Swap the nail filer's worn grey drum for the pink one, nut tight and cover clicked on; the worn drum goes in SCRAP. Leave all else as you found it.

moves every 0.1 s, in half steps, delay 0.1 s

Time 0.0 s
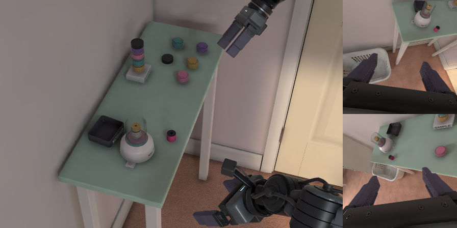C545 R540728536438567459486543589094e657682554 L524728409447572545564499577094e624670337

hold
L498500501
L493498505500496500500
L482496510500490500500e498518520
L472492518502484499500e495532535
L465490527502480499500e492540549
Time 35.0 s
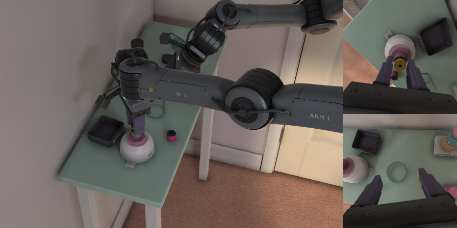C545 R496752523444583502504500600080e605711555 L479751483500600500468500595032e542673430

L500500500500614500500e500498500
L500500500501614502500e499502498
L500500500500614500500e498496501
L500500500500608500468
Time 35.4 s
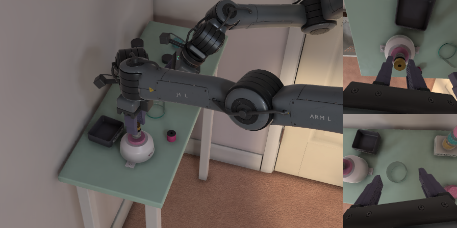C545 R496752523444583502504500600080e605711555 L479751483500600500553500585032e542674430

L499500503502574499500e498494501
L500500500500536500500
L502500499500512500500
L499500498500494500500
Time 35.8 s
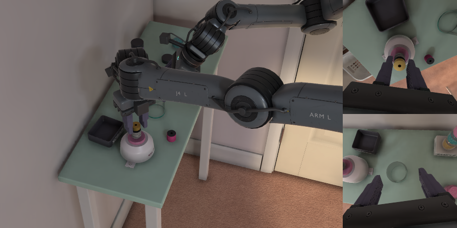C545 R496752523444583502504500600080e605711554 L480751483500600500586500552030e542673430

L500500500500452500500
L500500500500406500500
L500500500500386500500
L500500500500384500500e520544495
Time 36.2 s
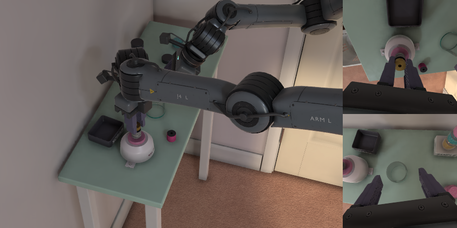C545 R496752523444583502504500600080e605711554 L479751483500600500552500585023e543675429

L500498500500384500500
L500496500500386500500
L500496500500384500500
L498494501500384500500
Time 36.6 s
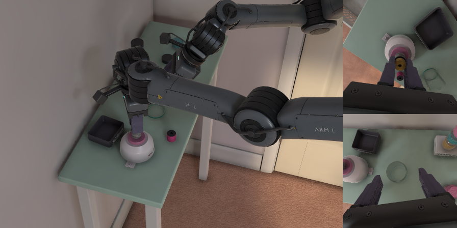C545 R496752523444583502504500600080e605711554 L480751483500600500466500594023e547684429

L498494501500386500500
L498494501500386500500
L499494498500384500500
L499494498500384500500
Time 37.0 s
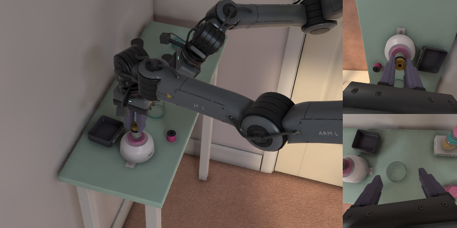C545 R496752523444583502504500600080e605711554 L479751483500600500405500532022e552689430

L499494498500384500500
L500494500500384500500
L500494500500384500500
L500494500500386500500
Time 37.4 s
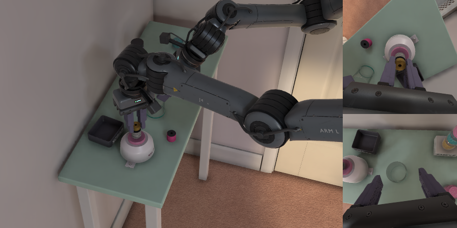C545 R496752523444583502504500600080e605711555 L479751483500600500416500446022e554690433

L500494500500386500500
L500494500500384500500e501494508
L502494499500384500500e499504498
L502494499500386500500e499502498
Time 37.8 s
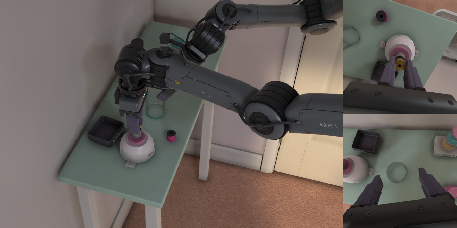C545 R495752523444583502504500600080e605711554 L479751483500600500489500401022e554687436

L500494500500386500500e500500500
L500494500500384500500e500500500
L500494500500384500500e500498500
L500494500500384500500e500498500
